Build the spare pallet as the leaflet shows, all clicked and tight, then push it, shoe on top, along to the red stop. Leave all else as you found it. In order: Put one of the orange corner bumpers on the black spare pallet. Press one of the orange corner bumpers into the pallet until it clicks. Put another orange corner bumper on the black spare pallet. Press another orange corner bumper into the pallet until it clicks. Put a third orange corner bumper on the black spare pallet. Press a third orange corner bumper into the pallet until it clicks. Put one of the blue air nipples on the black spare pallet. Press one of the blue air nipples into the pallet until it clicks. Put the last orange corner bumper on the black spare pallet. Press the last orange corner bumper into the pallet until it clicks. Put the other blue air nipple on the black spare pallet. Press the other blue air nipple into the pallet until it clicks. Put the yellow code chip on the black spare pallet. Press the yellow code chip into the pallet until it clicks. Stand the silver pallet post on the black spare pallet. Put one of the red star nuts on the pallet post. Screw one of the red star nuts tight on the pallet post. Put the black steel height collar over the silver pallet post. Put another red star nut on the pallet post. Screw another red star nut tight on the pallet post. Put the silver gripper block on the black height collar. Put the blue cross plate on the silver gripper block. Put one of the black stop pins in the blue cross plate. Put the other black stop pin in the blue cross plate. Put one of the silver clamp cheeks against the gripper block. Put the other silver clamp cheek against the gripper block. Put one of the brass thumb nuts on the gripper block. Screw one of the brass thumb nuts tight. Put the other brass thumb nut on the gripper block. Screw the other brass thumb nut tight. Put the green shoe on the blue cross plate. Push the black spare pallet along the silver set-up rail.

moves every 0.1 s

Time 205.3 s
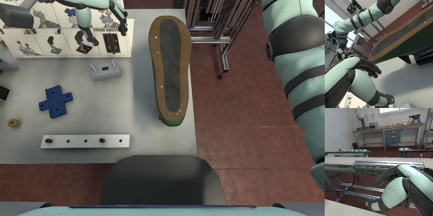C571 R515563398423564500508509599036t513515604i520564606m506564606e562555304 L468562317499600500413500450052t512493604i517428605m503428605e382538281 E500554

hold
hold
hold
R501498497
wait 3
Rt500499500i500502500
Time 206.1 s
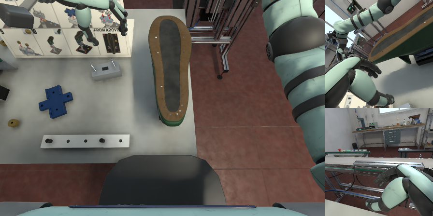C571 R516563398423564501508509599036t513515604i520564606m506564606e563556304 L468562317500600500413500450052t512493604i517428605m503428605e382538281 E500554

Rt500494501i500508501m499504500
Rt500485501i499517501m499512501
Rt500479499i498520499m498520500
Rt500480498i498517497m498521499
